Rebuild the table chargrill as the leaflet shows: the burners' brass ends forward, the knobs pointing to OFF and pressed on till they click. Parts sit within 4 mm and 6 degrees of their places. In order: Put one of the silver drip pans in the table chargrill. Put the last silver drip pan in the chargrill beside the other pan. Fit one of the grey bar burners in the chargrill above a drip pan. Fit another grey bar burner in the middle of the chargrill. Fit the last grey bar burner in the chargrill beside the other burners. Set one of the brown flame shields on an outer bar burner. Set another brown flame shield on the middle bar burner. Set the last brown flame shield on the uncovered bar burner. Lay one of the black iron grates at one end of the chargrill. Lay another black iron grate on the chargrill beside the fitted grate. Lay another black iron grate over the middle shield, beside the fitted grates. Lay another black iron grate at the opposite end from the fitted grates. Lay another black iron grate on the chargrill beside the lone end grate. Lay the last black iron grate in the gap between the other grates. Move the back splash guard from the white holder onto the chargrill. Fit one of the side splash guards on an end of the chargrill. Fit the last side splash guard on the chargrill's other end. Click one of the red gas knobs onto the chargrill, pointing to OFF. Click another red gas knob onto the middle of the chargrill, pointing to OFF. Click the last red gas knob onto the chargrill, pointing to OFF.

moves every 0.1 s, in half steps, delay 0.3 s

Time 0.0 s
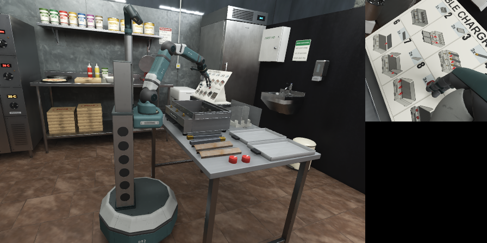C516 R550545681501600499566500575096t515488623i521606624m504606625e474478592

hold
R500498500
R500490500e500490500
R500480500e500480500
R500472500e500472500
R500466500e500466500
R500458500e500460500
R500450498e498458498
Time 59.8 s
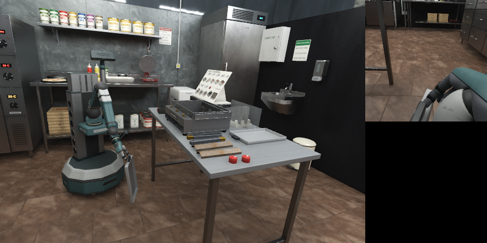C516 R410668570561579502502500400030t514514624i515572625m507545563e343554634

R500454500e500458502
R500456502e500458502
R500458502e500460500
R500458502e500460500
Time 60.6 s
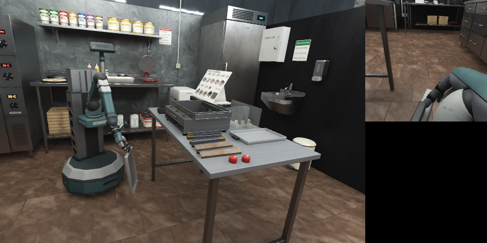C516 R410650570561579502502500400030t514514624i515572625m507545563e343535634

R500456500e500456500
R500456500e500458502
R500456502e500458502
R500456502e500458502
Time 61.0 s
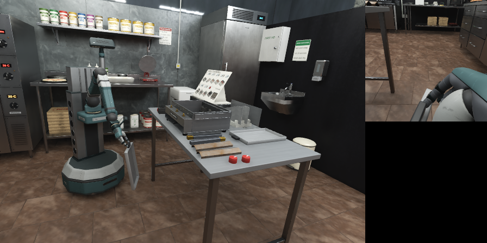C516 R410641570561579502502500400030t514514624i515572625m507545563e343527634

R500456502e500458502
R500454502e500458502
R502456500e500458500
R502456500e500458500
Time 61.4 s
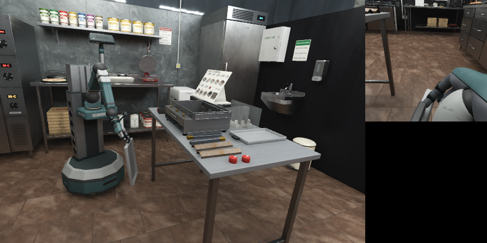C516 R410632570561579502502500400030t514514624i515572625m507545563e343518634

R500456502e500458502
R500456502e500458502
R500458502e500460500
R500462500e502462498
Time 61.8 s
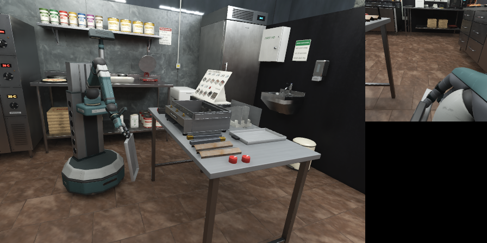C516 R410623570561579502502500400030t514514624i515572625m507545563e343509633

R500468502e505466494
R500476502e504474496
R500482502e502484498
R502488500
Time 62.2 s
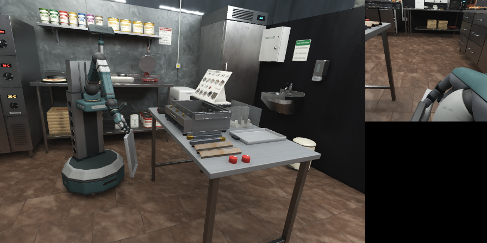C516 R410614570561579502502500400030t514514624i515572625m507545563e344500633

hold
hold
hold
hold
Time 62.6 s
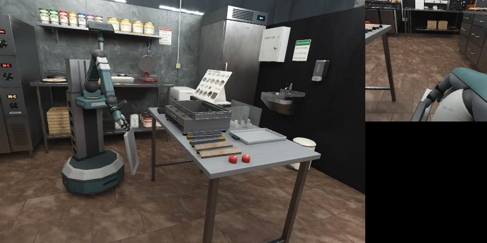C516 R410611570561579502502500400030t514514624i515572625m507545563e344496633

R500492502
R500484502e500486502
R500476502e500478500
R500470500e500470500
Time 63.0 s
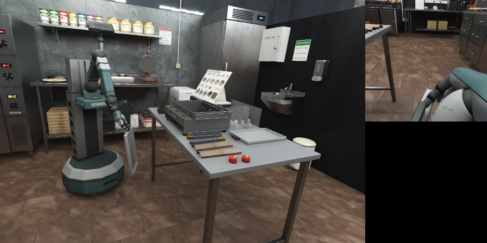C516 R410611570561579502502500400030t514514624i515572625m507545563e344496633

R500462500e500464502
R500452502e498456504
R500446502e495452506
R500448502e497452506
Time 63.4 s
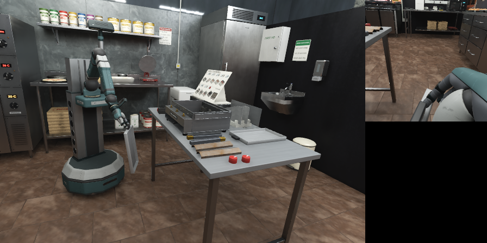C516 R410607570561579502502500400030t514514624i515572625m507545563e344492633

R500452502e498456502
R500456502e500458502
R500456500e500458502
R500458500e500460500
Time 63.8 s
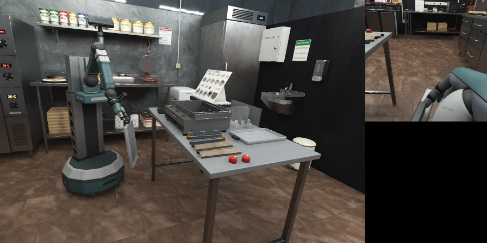C516 R410596570561579502502500400030t514514624i515572625m507545563e343482634

R500458502e500458500
R502454502e500456502
R502456502e500458500
R500454500e500458502
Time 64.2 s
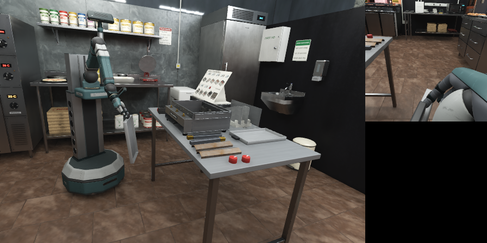C516 R410587570561579502502500400030t514514624i515572625m507545563e343473634

R500456500e500458502
R500458502e500458500
R500456502e500458500
R500456502e500458500
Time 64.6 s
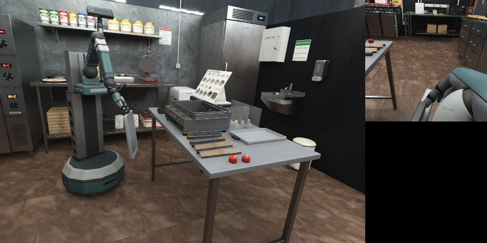C516 R410578570561579502502500400030t514514624i515572625m507545563e343464634

R500454502e500456502
R500454502e500456502
R500454500e500456502
R500454500e500458502
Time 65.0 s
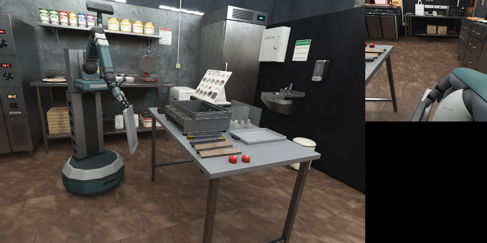C516 R410569570561579502502500400030t514514624i515572625m507545563e343455634

R500456502e500458502
R500458502e500458500
R502456502e500458500
R502456500e500458500
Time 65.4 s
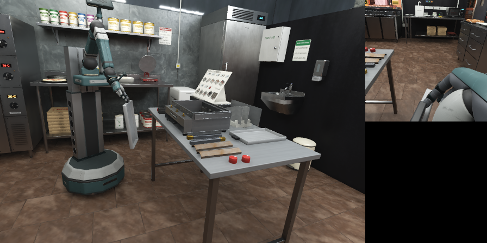C516 R410560570561579502502500400030t514514624i515572625m507545563e343446634

R500456502e500458502
R500458502e500458500
R500458502e500458500
R500460502e502460498
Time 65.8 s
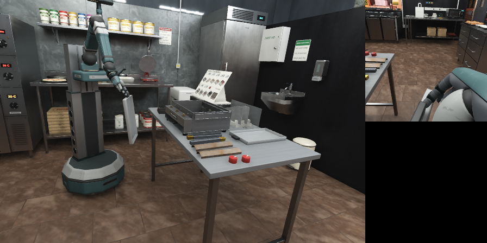C516 R410551570561579502502500400030t514514624i515572625m507545563e343437634

R500468502e504464496
R500476500e502476496
R500484500e502488500
hold
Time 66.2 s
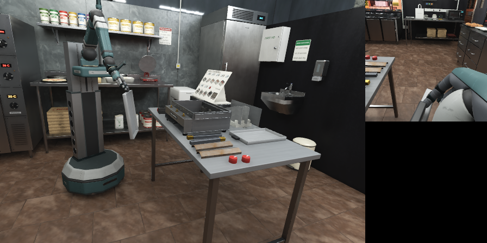C516 R410543570561579502502500400030t514514624i515572625m507545563e344428633

hold
hold
hold
R510488503500498500500
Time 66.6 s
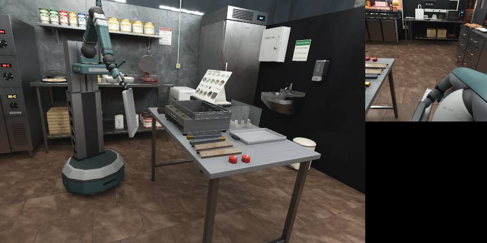C516 R410540570561579502502500400030t514514624i515572625m507545563e344425633

R522480502500496500500
R534472504500492502500
R544466505500490504500
R553458508500488504500
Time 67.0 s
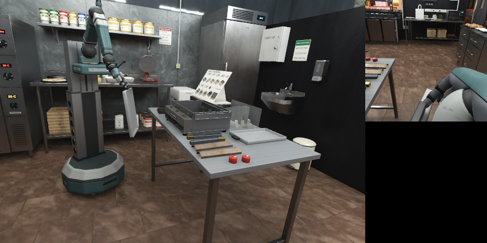C516 R410539570561579502503500400030t514514624i515572625m507545563e344425633

R561452509500488504500
R565448511500486504500
R569446514499486506500
R571446516499486506500
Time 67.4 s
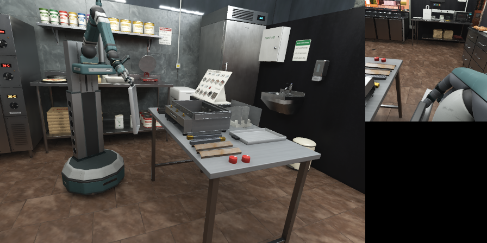C516 R419533571559581506510500400030t514514624i514572625m507545563e345423636

R569448518500486504500
R568448520500486504500
R568448522498484504500
R564452521498486504500
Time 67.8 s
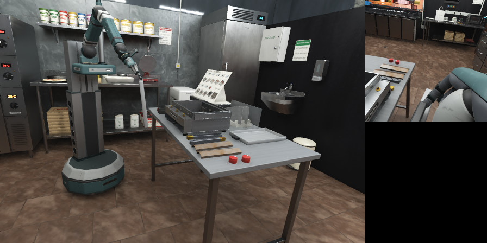C516 R434522574554583511520500402030t514514624i515572625m507545563e347422640

R558456520500488504500
R548462519500490502500
R538468516500492502500
R529476513500494502500
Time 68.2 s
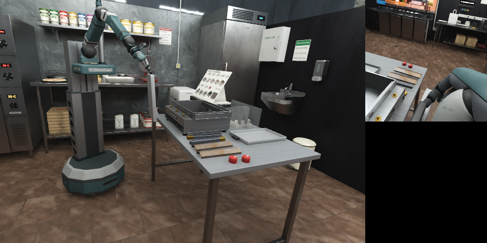C516 R448512578549586515530500405030t514514624i515572625m507545563e351423642

R519484508500496500500
R510490505
hold
hold
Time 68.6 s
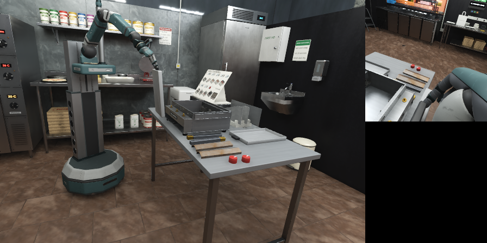C516 R456506581546587518536501407030t515513624i515572625m507545563e354425644

hold
hold
R508508503
R515520506500498498500
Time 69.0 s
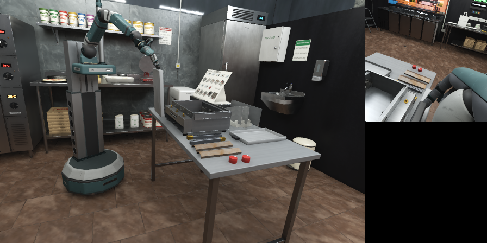C516 R458505581546587518537500407030t515513624i515572625m507545563e354425644

R525534507500500496500
R529540507503500494500t503534491
R531540509503500494500
R531538511503500494500
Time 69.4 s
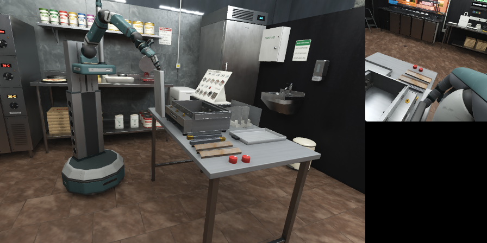C516 R459508582546587519537500407030t515513624i515572625m507545563e356426643

R531532511503500494500
R527530513503500494500
R517524508
R506520505
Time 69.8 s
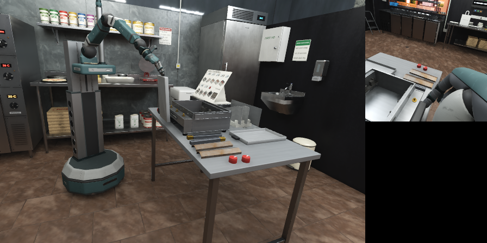C516 R466517584550585520537500407030t514514624i515572625m507545563e361433642

R500514502
R496508500
R492506497
R487506495500500502500
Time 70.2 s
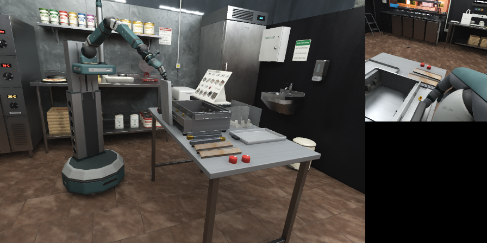C516 R471523585551583521537500407030t514514624i515572625m507545563e365437641

R477506491500500504500
R465508486497500506500
R454510481497500508500
R446512478497500510500
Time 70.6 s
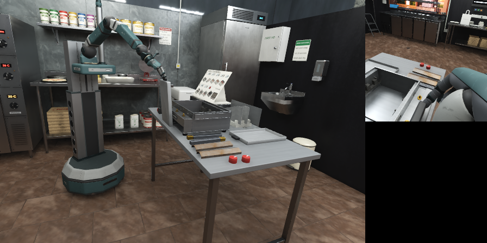C516 R469524585551583520537500407030t515513624i515571625m507545563e364437641

R448514478497500510500
R452514481497500510500
R462512484499500508500
R473510487499500506500
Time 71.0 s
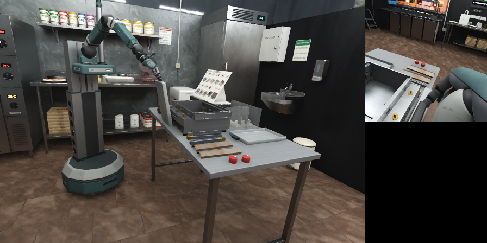C516 R460525581547586518537499407030t515513624i515571625m507545563e361434640

R487506493
hold
R498502498
hold
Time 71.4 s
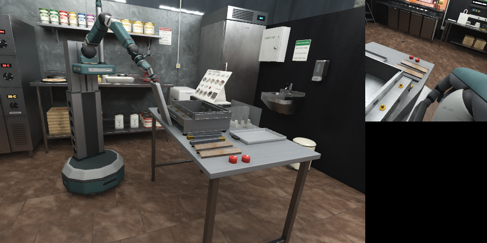C516 R451527578543589517537500407030t515513624i515571625m507545563e358432638

R498502498
R489506495500500502500
R475510491500500504500
R463516486499500506500
R454522483497500508500
